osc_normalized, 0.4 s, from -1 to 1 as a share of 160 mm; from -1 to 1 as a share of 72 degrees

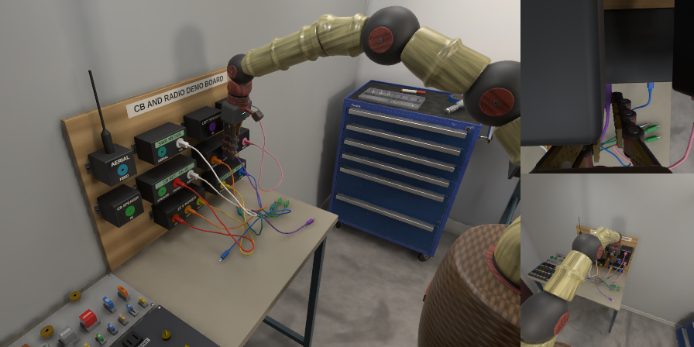R 867 33 228, 18 2 -98, 12 -99 0, 10. Camera 158 736 743, 55 -66 -52, -77 -64 1

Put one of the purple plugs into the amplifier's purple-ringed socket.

[-0.011, -0.004, 0.000, -0.002, 0.005, 0.000, 0.64]
